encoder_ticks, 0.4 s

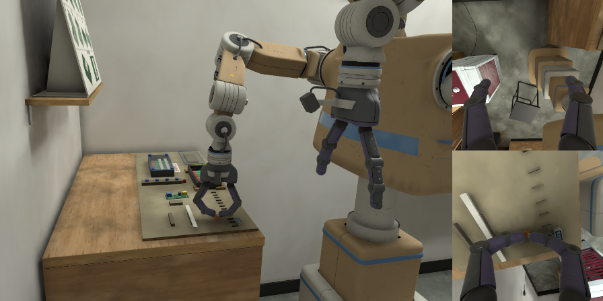R joints 101 1 -125 87 -56 11 17, 392 -101 18, 0 0 -100, -94 34 0, 6, tips 0 -13 130, 0 11 130. L joints 140 40 -112 136 -71 33 -86, 280 255 232, 0 0 -100, 0 -100 0, 126, tips 0 75 146, 0 -74 147. Torso joints 501. Base. Camera 611 721 413, -27 -93 -25, -96 26 4
3196,2058,631,3038,1408,2175,2238,6,0,-13,130,0,11,130,3636,2502,776,3590,1236,2422,1069,126,0,75,146,0,-74,147,501,0,0,2048

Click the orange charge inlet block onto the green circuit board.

3255,2110,596,3065,1430,2222,1947,0,0,-7,127,0,3,126,3642,2502,778,3587,1234,2429,1067,126,0,75,146,0,-74,147,498,0,0,2048
